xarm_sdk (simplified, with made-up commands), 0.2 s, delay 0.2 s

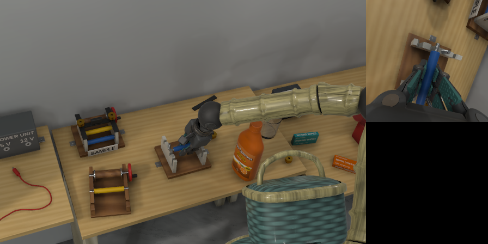R 687 169 77, 19 27 -94, 88 38 29, 13. Camera -385 256 1356, 68 -4 -73, 3 -100 8
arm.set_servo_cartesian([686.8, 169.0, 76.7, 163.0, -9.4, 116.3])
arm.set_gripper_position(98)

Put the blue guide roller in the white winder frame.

arm.set_servo_cartesian([688.6, 169.3, 54.1, 162.8, -9.5, 116.3])
arm.set_gripper_position(0)
